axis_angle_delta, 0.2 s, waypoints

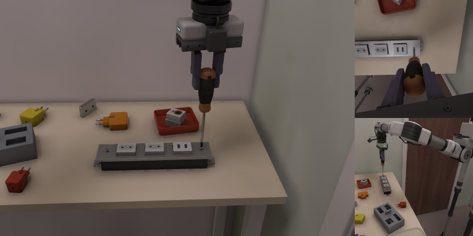R 780 -164 199, 1 0 -100, 54 -84 0, 28. Base. Camera 208 -280 474, 81 24 -53, 30 -95 2

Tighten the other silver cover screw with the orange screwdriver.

position: -0.1 0.1 0.0; rotation: -0.01 0.00 1.00 30.5; gripper: 1.9
base: 0.0 0.0 0.0
